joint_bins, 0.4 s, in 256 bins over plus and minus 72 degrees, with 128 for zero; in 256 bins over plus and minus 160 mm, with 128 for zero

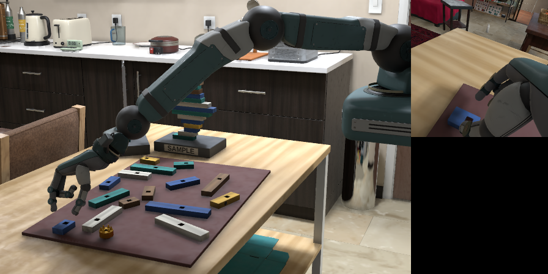R joints -39 74 55 4 44, 654 526 56, -5 50 -87, 100 10 0, 23, tips 15 20 124, 15 74 125, 6 43 74. Torso joints 688. Base. Camera -113 1376 526, 43 -86 -27, -90 -44 -1

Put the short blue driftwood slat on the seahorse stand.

128 128 128 128 124 70 128 124 128 128 131 128 128 128 128 128 128 128 128
